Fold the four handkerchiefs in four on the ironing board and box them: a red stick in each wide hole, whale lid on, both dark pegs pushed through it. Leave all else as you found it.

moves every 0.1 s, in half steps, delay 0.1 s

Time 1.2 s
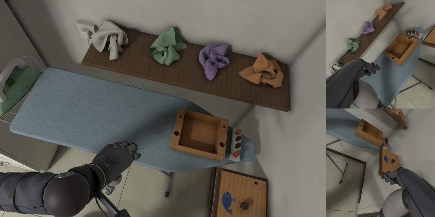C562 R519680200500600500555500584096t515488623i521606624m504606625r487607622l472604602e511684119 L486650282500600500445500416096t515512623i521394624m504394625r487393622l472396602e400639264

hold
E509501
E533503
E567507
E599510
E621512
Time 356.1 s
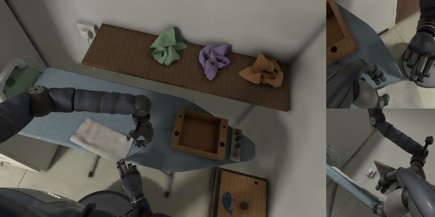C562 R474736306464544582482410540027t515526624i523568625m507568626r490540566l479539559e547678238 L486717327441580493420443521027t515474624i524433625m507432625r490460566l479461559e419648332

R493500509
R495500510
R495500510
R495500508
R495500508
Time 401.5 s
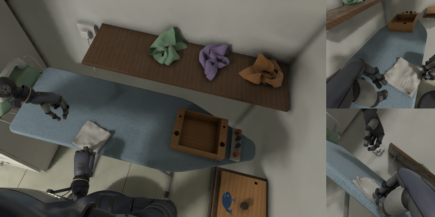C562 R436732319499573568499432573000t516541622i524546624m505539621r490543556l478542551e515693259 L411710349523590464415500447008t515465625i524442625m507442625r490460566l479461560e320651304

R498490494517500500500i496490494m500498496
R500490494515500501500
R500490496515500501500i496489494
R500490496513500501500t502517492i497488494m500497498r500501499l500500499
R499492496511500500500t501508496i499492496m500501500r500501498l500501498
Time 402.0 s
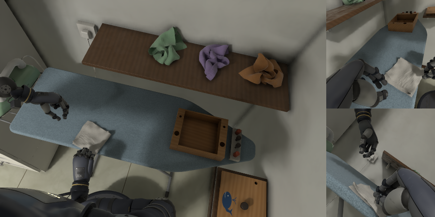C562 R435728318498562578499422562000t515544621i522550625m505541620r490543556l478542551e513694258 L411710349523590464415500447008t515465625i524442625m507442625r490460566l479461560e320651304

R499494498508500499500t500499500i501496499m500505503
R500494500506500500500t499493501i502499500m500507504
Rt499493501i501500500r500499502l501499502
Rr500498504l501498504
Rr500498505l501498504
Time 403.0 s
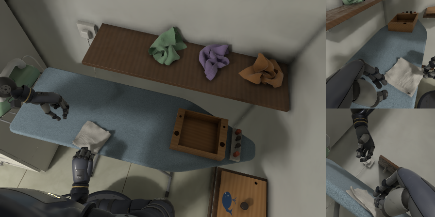C562 R435727318498558582499418558000t514536623i524551626m506550625r490540565l478539559e513694258 L411710349523590464415500447008t515465625i524442625m507442625r490460566l479461560e320651304

R501500497t501499501i500507500m500509500
R502500495502498499500t501490500i501515499m500517500
R503502490502496499500t500486500i500518500m500519500
R505502485503494501500t500488500i500515500
R508502480504494500500
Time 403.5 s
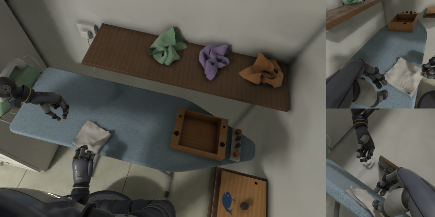C562 R436727316497557582498418557025t515527624i524566626m506568625r490540566l479539559e515694258 L411710349523590464415500447008t515465625i524442625m507442625r490460566l479461560e320651304

R511504479506492500500
R514504480507490502500
R516508481507488502500
R518510485509486501500
R518514491509488501500
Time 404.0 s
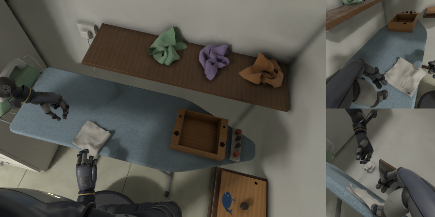C562 R439728311489552585494414551034t515522625i524571626m506571626r490540566l479539559e521692257 L411710349523590464415500447008t515465625i524442625m507442625r490460566l479461560e320651304

R516518496506490500500
R513522500503492501500
R512522504503494501500
R510518505502496499500
R508514505502496499500
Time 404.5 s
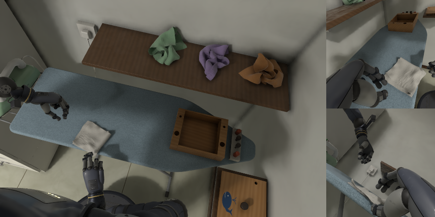C562 R442733311482548586490412547034t515522625i524571626m506571626r490540566l479539559e523691258 L411710349523590464415500447008t515465625i524442625m507442625r490460566l479461560e320651304

R506512504
R503508503500498500500
R501504502
hold
hold
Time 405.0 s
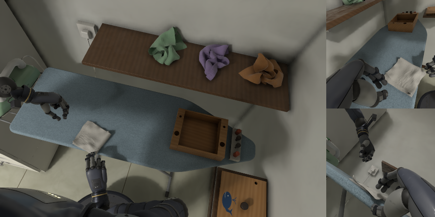C562 R443736312480547586489412546034t515522625i524571626m506571626r490540566l479539559e523691258 L411710349523590464415500447008t515465625i524442625m507442625r490460566l479461560e320651304

hold
R501498502
R498498505e497498510
R497498510
R498498511
R498500511
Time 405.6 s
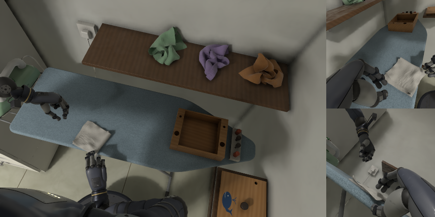C562 R443735314480547586489412546034t515522625i524571626m506571626r490540566l479539559e523690260 L411710349523590464415500447008t515465625i524442625m507442625r490460566l479461560e320651304

R498498511501500502500
R500498511
R498498511
R497498510
R497498510
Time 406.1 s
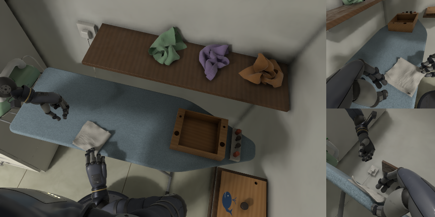C562 R442735317480547586490412546034t515522625i524571626m506571626r490540566l479539559e522690261 L411710349523590464415500447008t515465625i524442625m507442625r490460566l479461560e320651304

R498498511
R498498511
R497498510
R498498505
hold
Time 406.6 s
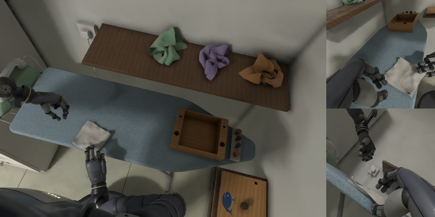C562 R442734319479547586490412546034t515522625i524571626m506571626r490540566l479539559e522690263 L411710349523590464415500447008t515465625i524442625m507442625r490460566l479461560e320651304

R500500500
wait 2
Rt500506500i500493500m500495500
R501500497
Rt500506500i500493500m500495500
R501502497t500505500i500493500m500494500
R501502497t500505500i500493500m500495500
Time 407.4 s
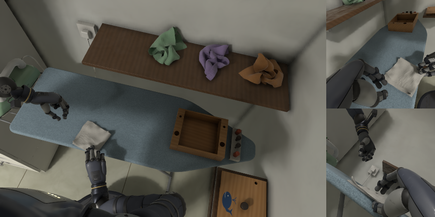C562 R442735319479547586490412546020t515529625i524563626m506565626r490540566l479539559e522690262 L411710349523590464415500447008t515465625i524442625m507442625r490460566l479461560e320651304

Rt500504500i500493500m500494500
R501500497t500505500i500492500m500494500
R501502497t500505500i500493500m500494500
R500502496t500505500i499492499m500494500
Rt500505500i499492498m500494500
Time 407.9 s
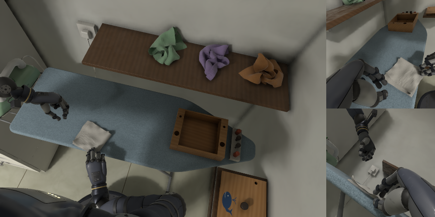C562 R442735318479547586490412546003t515536625i524552626m506556626r490540566l479539559e522690262 L411710349523590464415500447008t515465625i524442625m507442625r490460566l479461560e320651304

R501500497501500497500t500506499m500494499
Rt500507499m500493499
R500500500500500500500t500504499i499498499m500493499
Rt501516495i497493497m499493496r500500499l500500499
Rt503528489i495486494m499488492r500500497l501500497
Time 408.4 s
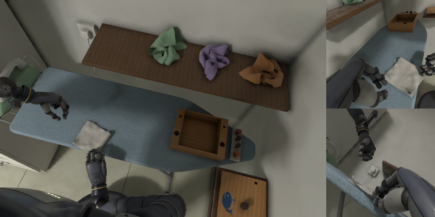C562 R442735318480547586489411545001t515535626i524551626m507552627r490540566l479539559e522690262 L411710349523590464415500447008t515465625i524442625m507442625r490460566l479461560e320651304

Rt504537483i494482492m498484489
Rt504535483r500500497
Rr500500497l501500497
R502502499
Rr500500497
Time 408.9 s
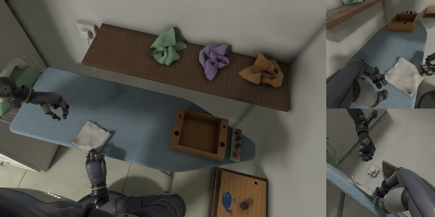C562 R442735318480546586489411545000t515537625i524549625m507553626r491540561l480539555e522690262 L411710349523590464415500447008t515465625i524442625m507442625r490460566l479461560e320651304

Rr500500497l500500498
R500496496
R502490493r499501498l500501498
R502482493
R502476495l500501499
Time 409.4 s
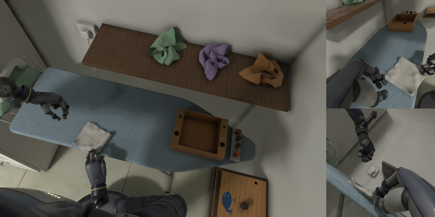C562 R442733317480547586489412545000t515537625i524549625m507553626r490540558l479540552e523690261 L411710349523590464415500447008t515465625i524442625m507442625r490460566l479461560e320651304

R504470499497500499500r500501499l500501499
R503468503496498500500
R505468507496496500500r500501499l500501499e525486514
R505470509496498500500r500501499e523484515
R505470509496498500500
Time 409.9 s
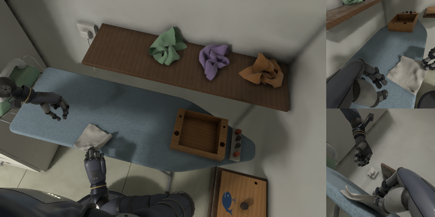C562 R443725318479550584488413548000t515537625i524549625m507553626r490542556l478541551e529686263 L411710349523590464415500447008t515465625i524442625m507442625r490460566l479461560e320651304

R508468510496498500500r500502499
R508470510496498500500
R508470510496498500500
R506470511495496498500
R509470512495496498500
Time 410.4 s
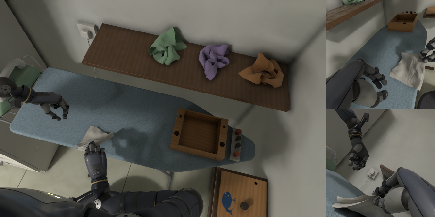C562 R445716320477554581485416552000t515537625i524549625m507553626r490543556l478541551e535682265 L411710349523590464415500447008t515465625i524442625m507442625r490460566l479461560e320651304

R511472511495498498500
R511472511495498498500
R511472511496496500500
R513472512496496500500e522478513
R514474514493498498500
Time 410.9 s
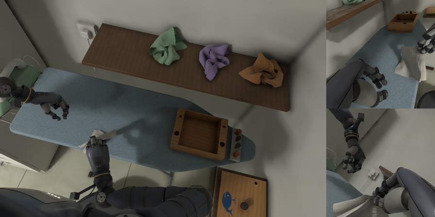C562 R448709323476558577483419556000t515537625i524549625m507552626r490543556l478541551e541677267 L411710349523590464415500447008t515465625i524442625m507442625r490460566l479461560e320651304

R514474514493498498500
R514474514495496498500
R514474514495498498500
R513478512496498500500
R512482508497498499500
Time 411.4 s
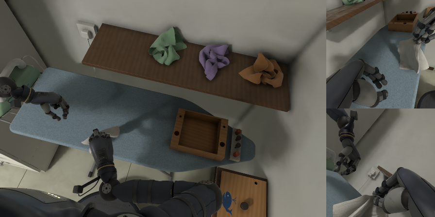C562 R452702327475563573480423560000t515537625i524549625m507552626r490543556l478541551e547671269 L411710349523590464415500447008t515465625i524442625m507442625r490460566l479461560e320651304

R509486507497498499500
R507490506
hold
R501500502
hold
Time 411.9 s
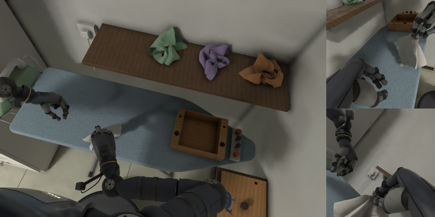C562 R453700328475564572479423561000t515537625i524549625m507552626r490543556l478541551e549669269 L411710349523590464415500447008t515465625i524442625m507442625r490460566l479461560e320651304

hold
hold
hold
hold
hold
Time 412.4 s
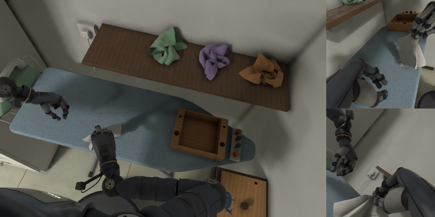C562 R453700328475564572479423561000t515537625i524549625m507552626r490543556l478541551e549669269 L411710349523590464415500447008t515465625i524442625m507442625r490460566l479461560e320651304

hold
R506486500496498500500
R513472501493496498500e520472508
R521458505492496496500e529460508
R526452507490496495500e534454504
R533446507487494494500e537442503
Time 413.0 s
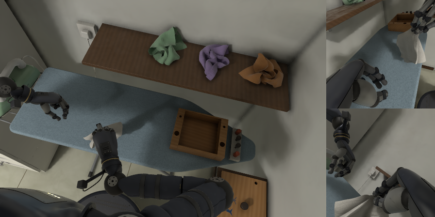C562 R456694329474568568476427564000t515537625i524549625m507552626r490543556l478541551e555662270 L411710349523590464415500447008t515465625i524442625m507442625r490460566l479461560e320651304

R539446507487494494500
R546452508485494495500
R553460510485494493500
R559470510485494495500 L500498500
R564476510487496494500
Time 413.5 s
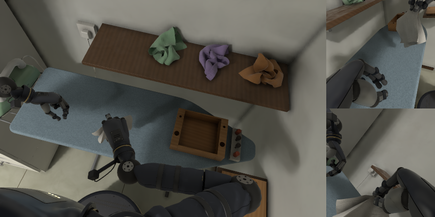C562 R469682331475578557468438572000t515537625i524549625m507552626r490543556l478541551e567642265 L411710349523590464415500447008t515465625i524442625m507442625r490460566l479461560e320651304

R566480510489496493500
R566484510490496495500e530434448
R567488509490496495500
R567488509489496493500
R565490508489496493500
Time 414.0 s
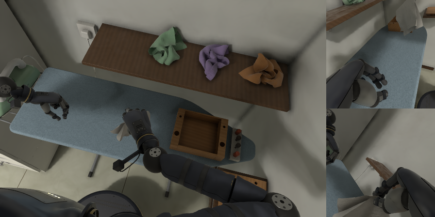C562 R487677333477585547462447576000t515537625i524549625m507552626r490543556l478541551e574626250 L411710349523590464415500447008t515465625i524442625m507442625r490460566l479461560e320651304

R566492510490496495500
R566492510490496495500
R566494510490496495500
R564494510490496495500
R560496512490498495500
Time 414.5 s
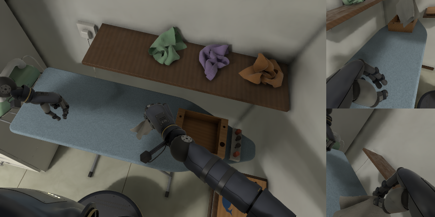C562 R505675335480590538457457579000t515537625i524549625m507552626r490543556l478541551e576617240 L411710349523590464415500447008t515465625i524442625m507442625r490460566l479461560e320651304

R554498512492498495500
R547498512492498496500e499462503 Le500500500
R545498511492498496500e498462505
R547498512494498496500e498476501
R547500510494498496500e500498494
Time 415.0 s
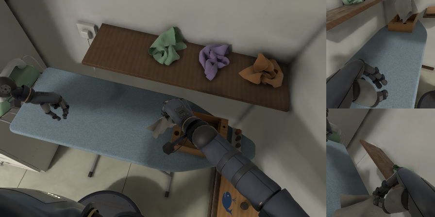C562 R519675338482593531454464581000t515537625i524549625m507552626r490543556l478541551e575609239 L411710349523590464415500447008t515465625i524442625m507442625r490460566l479461560e320651304

R547500512494498496500e502512493
R554502514494498496500e500518500
R562502517492496496500e503518501
R563502521492496496500e502514506
R562502522493498494500e501508515
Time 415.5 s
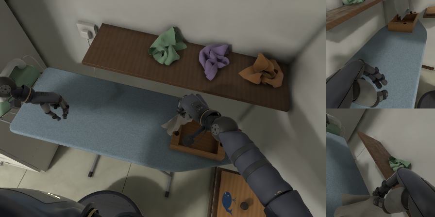C562 R534675342484596525451471582000t515537625i524549625m507552626r490543556l478541551e575613239 L411710349522590464415500447008t515465625i524442625m507442625r490460566l479461560e320651304

R562504522493498494500
R562506522492498496500
R555506520494498496500
R545504517496498495500
R535504515497498497500
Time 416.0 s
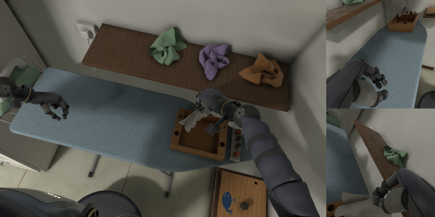C562 R550677348488597519448478583000t515537625i524549625m507552626r490543556l478541551e575613245 L411710349522590464415500447008t515465625i524442625m507442625r490460566l479461560e320651304

R525504510497500497500
hold
R503498501
hold
hold
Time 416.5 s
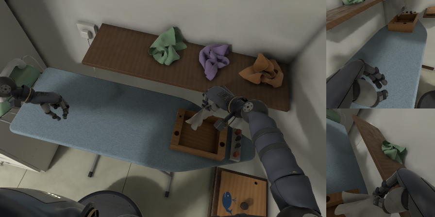C562 R555677350489598517448480583000t515537625i524549625m507552626r490543556l478541551e575613247 L411710349523590464415500447008t515465625i524442625m507442625r490460566l479461560e320651304

hold
hold
hold
hold
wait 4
R498504501501498502500
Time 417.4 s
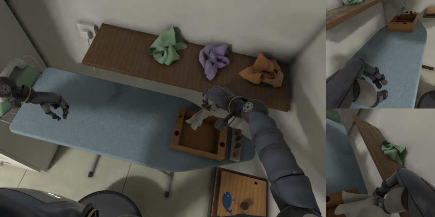C562 R555677350490598517448480583000t515537625i524549625m507552626r490543556l478541551e575613247 L411710349523590464415500447008t515465625i524442625m507442625r490460566l479461560e320651304

R495508504
R495510504
R495510504
R495508504
R495508504
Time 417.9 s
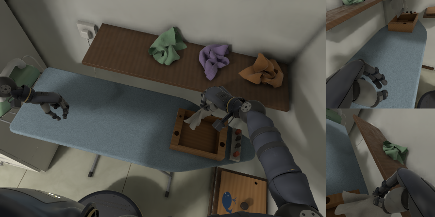C562 R553679351488598518447479582000t515537625i524549625m507552626r490543556l478541551e575614249 L411710349523590464415500447008t515465625i524442625m507442625r490460566l479461560e320651304

R495508504503500501500
R495510504
R495510504
R495508504
R496510501
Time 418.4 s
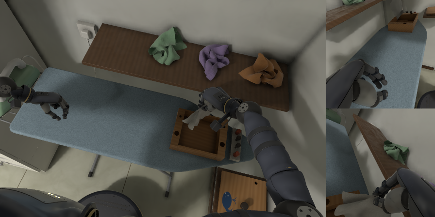C562 R552682352488598519447478582000t515537625i524549625m507552626r490543556l478541551e575615250 L411710349522590464415500447008t515465625i524442625m507442625r490460566l479461560e320651304

R496510501501500502500
R497510503503500501500
R497510503
R496510501
R496510501501500502500
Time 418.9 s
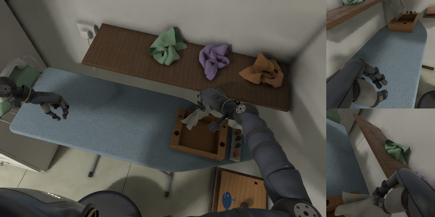C562 R551685353487597520448477582000t515537625i524549625m507552626r490543556l478541551e575616251 L411710349522590464415500447008t515465625i524442625m507442625r490460566l479461560e320651304

R496510501
R498510501503500501500
R499510503
R498512501
R498512501
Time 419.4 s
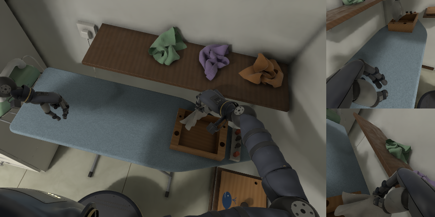C562 R550688353486597521448475582000t515537625i524549625m507552626r490543556l478541551e575617252 L411710349522590464415500447008t515465625i524442625m507442625r490460566l479461560e320651304

R498510501503500501500
R498510501
R500510500
R500510500501500502500
R500512500
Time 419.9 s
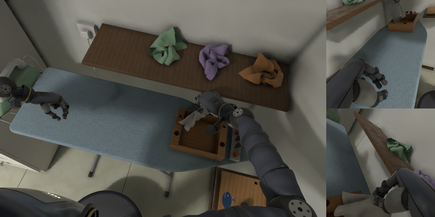C562 R550691353485596522448473581000t515537625i524549625m507552626r490543556l478541551e574619252 L411710349523590464415500447008t515465625i524442625m507442625r490460566l479461560e320651304

R500512500503500501500
R501510497
R502510495
R504510494503500501500
R505508496e500516494
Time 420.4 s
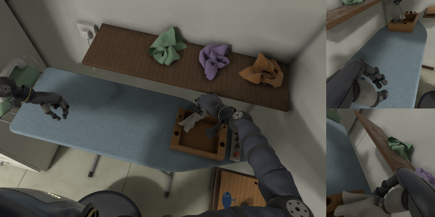C562 R551694353484596524448471581000t515537625i524549625m507552626r490543556l478541551e574621252 L411710349523590464415500447008t515465625i524442625m507442625r490460566l479461560e320651304

R505510496
R504510494501500502500
R504506494503500501500
R506506493503500501500
R506506493
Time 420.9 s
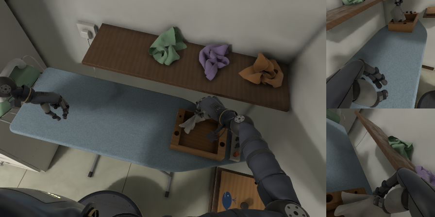C562 R552696351483595526449470580000t515537625i524549625m507552626r490543556l478541551e574624250 L411710349523590464415500447008t515465625i524442625m507442625r490460566l479461560e320651304

R505506492
R507506491e500512489
R508508493503500501500
R506508493
R506504493
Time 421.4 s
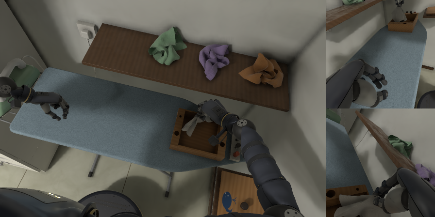C562 R554698350483595527449468580000t515537625i524549625m507552626r490543556l478541551e574626248 L411710349523590464415500447008t515465625i524442625m507442625r490460566l479461560e320651304

R506506493501500502500
R506506493
R505506492
R505506492502500499500
R505506492503500501500e499514492
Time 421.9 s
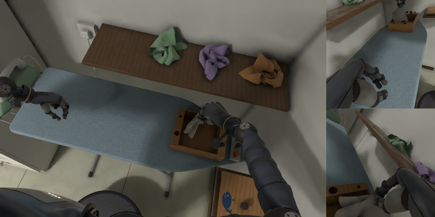C562 R556700348482594528449467580000t515537625i524549625m507552626r490543556l478541551e575627246 L411710349523590464415500447008t515465625i524442625m507442625r490460566l479461560e320651304

R505506492
R507508491
R506508493
R506506493503500501500
R506506493
